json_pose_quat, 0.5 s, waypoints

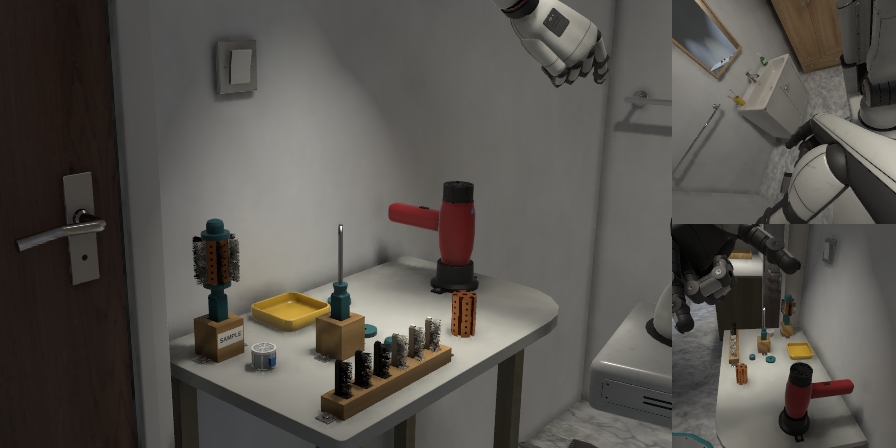R 381 -246 447, 27 -84 -47, -91 -7 -41, 89, tips 22 -10 176, 21 138 178, 8 62 106, -14 57 94, -30 55 85. Camera -81 1274 546, 52 -82 -26, -85 -53 0
{"arm": {"position": [0.381, -0.246, 0.447], "rotation": [0.195, 0.552, -0.654, 0.479], "gripper": 0.089, "thumb": [0.022, -0.010, 0.176], "index": [0.021, 0.138, 0.178], "middle": [0.008, 0.062, 0.106], "ring": [-0.014, 0.057, 0.094], "little": [-0.030, 0.055, 0.085]}}

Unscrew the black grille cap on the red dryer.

{"arm": {"position": [0.452, -0.208, 0.379], "rotation": [0.103, 0.507, -0.786, 0.339], "gripper": 0.054, "thumb": [0.022, 0.016, 0.176], "index": [0.021, 0.116, 0.178], "middle": [0.009, 0.062, 0.106]}}
